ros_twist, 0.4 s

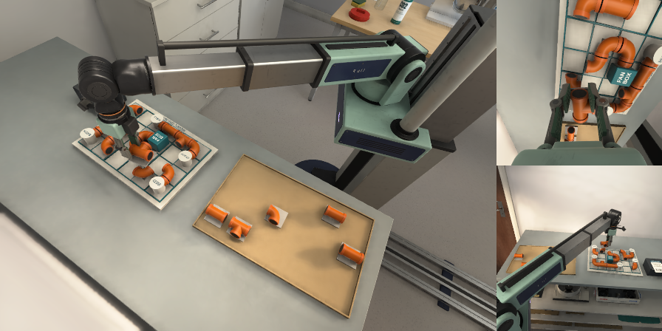R 734 489 123, 0 0 -100, -11 -99 0, 30. Base. Camera 361 837 711, 6 -56 -83, -96 -25 10

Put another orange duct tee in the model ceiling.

twist: {linear: {x: 0.101, y: -0.001, z: -0.049}, angular: {x: 0.00, y: 0.00, z: -0.44}}
gripper: {position: 0.018}
cmd_vel: {linear: {x: 0.000, y: 0.000}, angular: {z: 0.000}}
